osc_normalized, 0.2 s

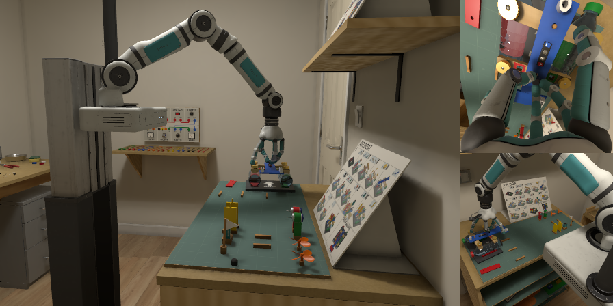R 604 253 1001, 0 0 -100, 84 -55 0, 11, tips 0 -13 146, 89 -29 145, 8 11 146, -8 11 147, -89 -29 145. Base. Camera 600 -1149 1245, -12 98 -15, 99 12 1

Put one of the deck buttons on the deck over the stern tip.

[0.002, 0.000, -0.009, 0.000, 0.000, 0.000, 1.00, 0.000, 0.000, 0.000, 0.000, 0.000, 0.000, 0.000, 0.000, 0.000, 0.000, 0.000, 0.000, 0.000, 0.000, 0.000, 0.000, 0.000, 0.000]
